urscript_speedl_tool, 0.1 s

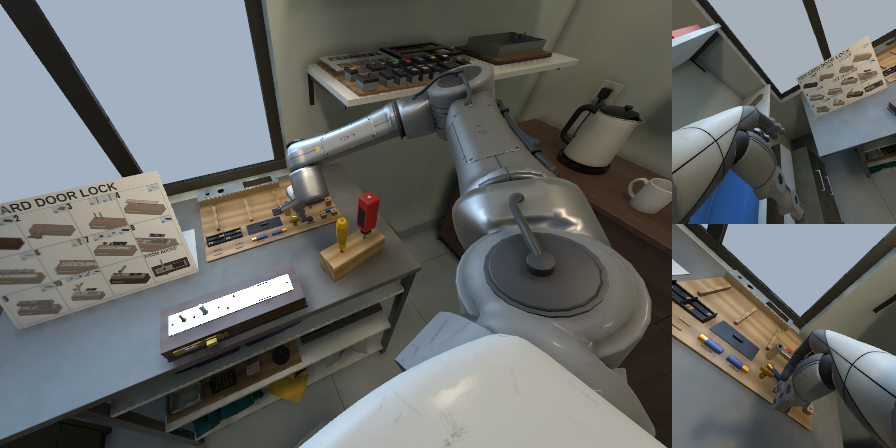R -108 563 584, 5 99 11, -42 -8 91, 0, tips 18 42 122, 19 60 123, 7 47 73, -11 45 65. L -619 195 -129, 0 100 0, 63 0 -78, 104, tips 9 10 133, 25 -112 135, 7 -113 135, -11 -113 131. Base. Head -39 46. Camera 661, 0 72 70, 100 0 0

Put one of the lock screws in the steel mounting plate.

speedl(in_tool([0.120, -0.059, -0.040, 0.00, 0.00, 0.00]), a=5) # right
rq_move(255) # right
set_thumb([0.000, 0.000, 0.000]) # right
set_index([0.000, 0.000, 0.000]) # right
set_middle([0.000, 0.000, 0.000]) # right
set_ring([0.000, 0.000, 0.000]) # right
speedl(in_tool([0.000, 0.000, 0.000, 0.00, 0.00, 0.00]), a=5) # left
rq_move(0) # left
set_thumb([0.000, 0.000, 0.000]) # left
set_index([0.000, 0.000, 0.000]) # left
set_middle([0.000, 0.000, 0.000]) # left
set_ring([0.000, 0.000, 0.000]) # left
set_base([0.000, 0.000, 0.00])
set_head([0.00, 0.00])
